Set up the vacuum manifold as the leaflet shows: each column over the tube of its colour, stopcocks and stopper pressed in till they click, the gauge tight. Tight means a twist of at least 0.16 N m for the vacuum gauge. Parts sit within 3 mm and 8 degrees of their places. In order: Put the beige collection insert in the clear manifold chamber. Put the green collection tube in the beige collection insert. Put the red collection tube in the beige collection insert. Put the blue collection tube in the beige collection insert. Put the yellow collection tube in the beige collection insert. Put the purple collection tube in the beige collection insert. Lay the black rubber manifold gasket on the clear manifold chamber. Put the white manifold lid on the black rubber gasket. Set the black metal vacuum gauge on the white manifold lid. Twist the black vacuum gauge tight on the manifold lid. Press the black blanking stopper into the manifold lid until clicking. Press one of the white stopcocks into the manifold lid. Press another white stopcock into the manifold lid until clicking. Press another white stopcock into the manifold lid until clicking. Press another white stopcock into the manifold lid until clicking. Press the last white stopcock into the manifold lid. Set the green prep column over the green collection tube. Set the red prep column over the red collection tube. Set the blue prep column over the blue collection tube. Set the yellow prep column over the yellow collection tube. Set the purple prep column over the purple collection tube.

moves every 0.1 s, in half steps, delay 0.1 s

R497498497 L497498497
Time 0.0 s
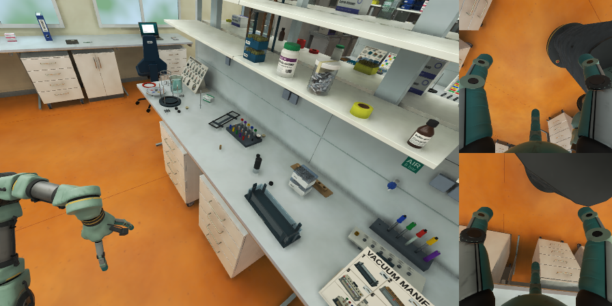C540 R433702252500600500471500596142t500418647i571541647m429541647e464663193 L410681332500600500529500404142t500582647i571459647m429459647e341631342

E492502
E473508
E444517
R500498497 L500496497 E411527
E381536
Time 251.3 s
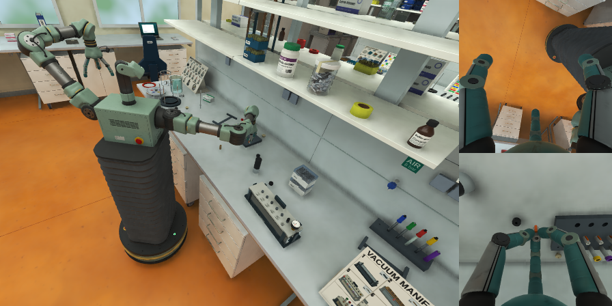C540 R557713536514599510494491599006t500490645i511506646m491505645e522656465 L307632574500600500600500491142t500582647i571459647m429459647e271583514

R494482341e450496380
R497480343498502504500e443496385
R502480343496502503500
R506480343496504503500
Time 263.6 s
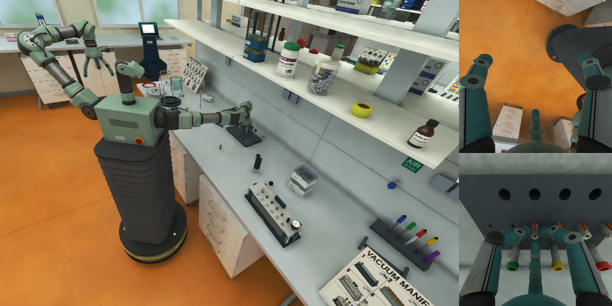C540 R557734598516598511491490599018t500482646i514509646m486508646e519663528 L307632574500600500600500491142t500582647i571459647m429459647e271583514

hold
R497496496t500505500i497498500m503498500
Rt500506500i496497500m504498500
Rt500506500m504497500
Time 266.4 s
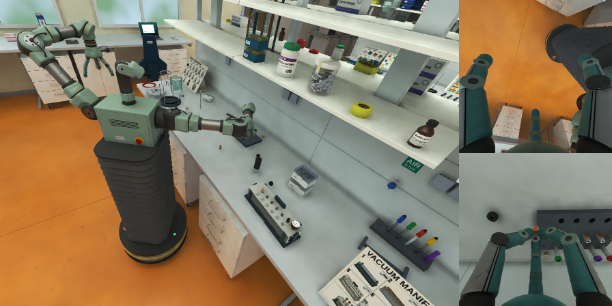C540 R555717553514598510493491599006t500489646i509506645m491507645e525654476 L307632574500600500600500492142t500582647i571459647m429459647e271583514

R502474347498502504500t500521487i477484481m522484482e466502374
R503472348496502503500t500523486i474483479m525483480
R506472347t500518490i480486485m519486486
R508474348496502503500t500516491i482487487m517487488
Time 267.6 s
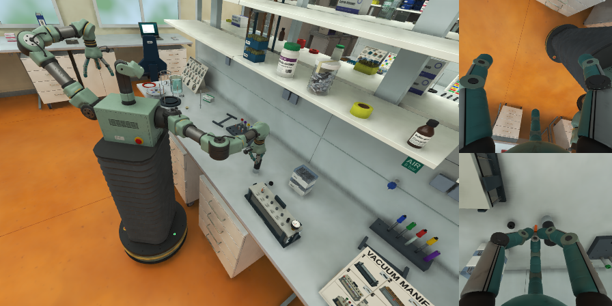C540 R562704473510599507497493600007t500488646i510506645m490506645e498645427 L307632574500600500600500491142t500582647i571459647m429459647e271583515

R530474352497502501500
R531474355
R531476359497502501500
R531482368497502501500
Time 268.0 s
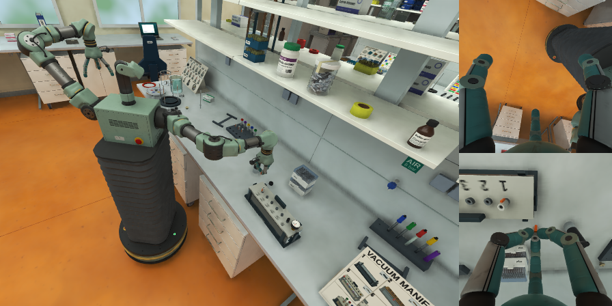C540 R568700447509599506498494600007t500488646i510506645m490506645e495642425 L307632574500600500600500492142t500582647i571459647m429459647e271583515

R528488384497502501500t500517490i483487487
R522500406t500520488i480485484m520486485
R512520439t500522487i477484482m522484483
R506540470t500521487i478485483m521485484e508536502
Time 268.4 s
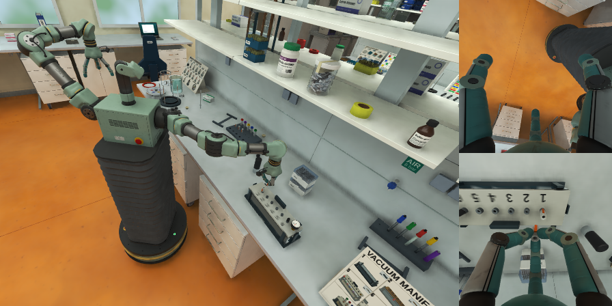C540 R573699427509599506499494600007t500488646i510505645m490506645e498641428 L307632574500600500600500491142t500582647i571459647m429459647e271583515

R500548491t500517490i483487487m517487488
R499544497
R496526498
Rt500518490m517488488
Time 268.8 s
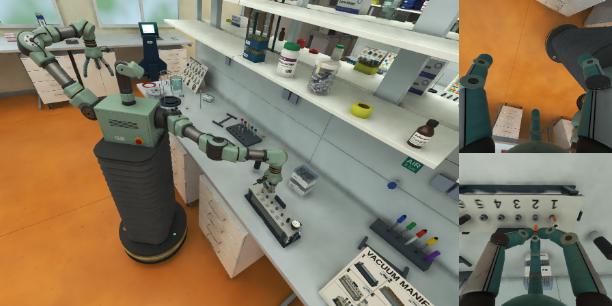C540 R573707425509599505499495600007t500488646i510505645m490505645e498647427 L307632574500600500600500491142t500582647i571459647m429459647e271583515

hold
R498496499500502500500
hold
hold
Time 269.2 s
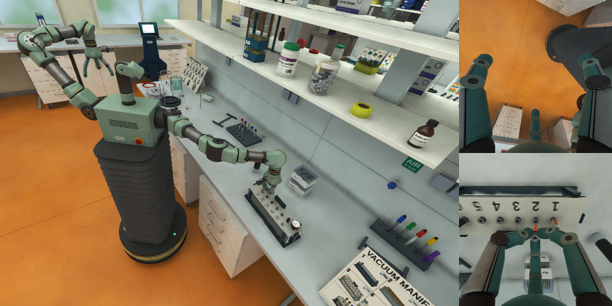C540 R573708425509599505500495600007t500488646i510505645m490505645e498647427 L307632574500600500600500491142t500582647i571459647m429459647e271583515

R497500501498494499500
R499502502496488500500
R499502502494484499500
R499502502494486499500
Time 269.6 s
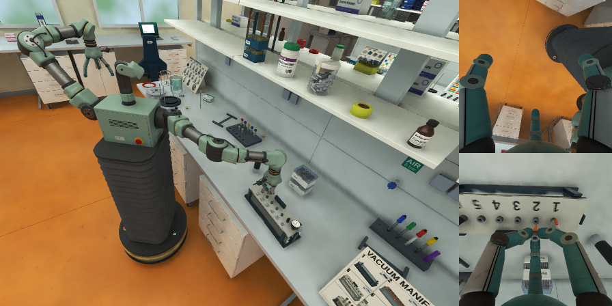C540 R574709425509600503494497600007t500488646i510505645m490505645e498647427 L307632574500600500600500491142t500582647i571459647m429459647e271583515

R497504501496490500500
R497506501
R497510501500498500500
R497514501
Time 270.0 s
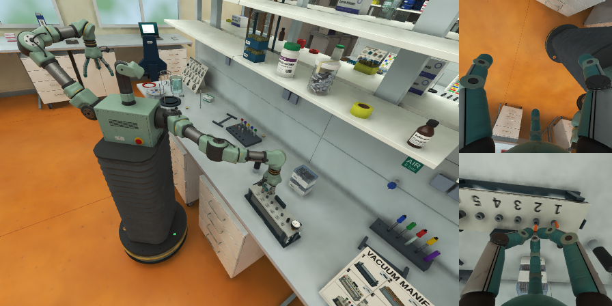C540 R573710425508600502490499599007t500488646i510505645m490505645e498648427 L307632574500600500600500492142t500582647i571459647m429459647e271583515

R498518499
R498518499
R498514499
R496508500
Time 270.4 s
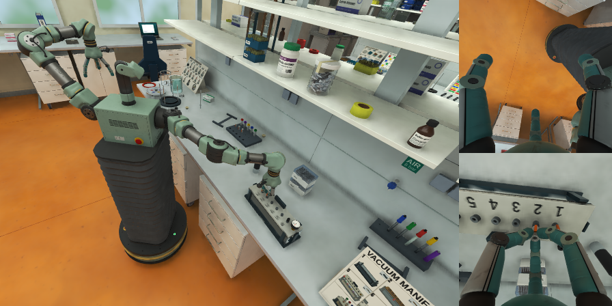C540 R574714425508600502490499599007t500488646i510505645m490505645e498650427 L307632574500600500600500491142t500582647i571459647m429459647e271583515

hold
R496500498
R498498499t500518489i483486487m516488488
hold
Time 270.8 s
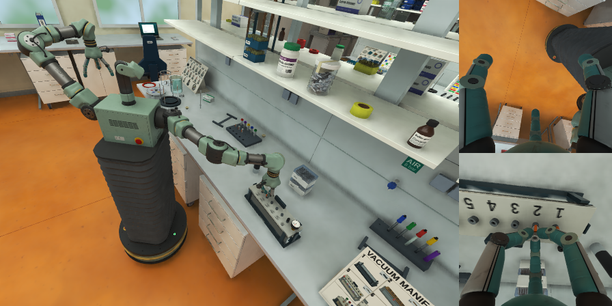C540 R573715425509600502490499599007t500488646i510505645m490505645e498651427 L307632574500600500600500491142t500582647i571459647m429459647e271583515

hold
hold
R498500499
R498504499
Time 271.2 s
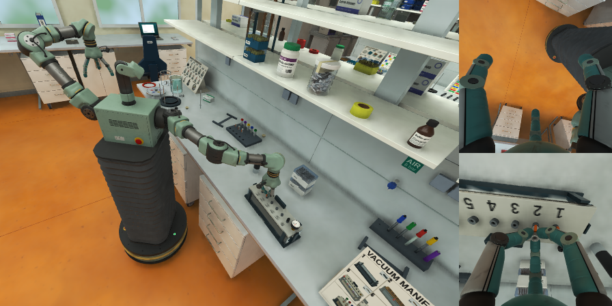C540 R573715425509600502490499599007t500488646i510505645m490505645e498651427 L307632574500600500600500491142t500582647i571459647m429459647e271583515

R498510499
R498514499
R498520499t501520489i482486487m517487488
R498526499t501522487i479485484m520485485
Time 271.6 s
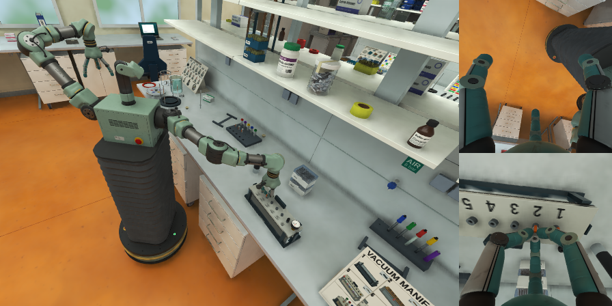C540 R573716425509600502490499599007t500488646i510505645m490505645e499652427 L307632574500600500600500491142t500582647i571459647m429459647e271583515

R498526499t501524485i477483482m522484483
R500522500i473485479m527485479
R501506498
R501492498t500518490i480489486m521488486
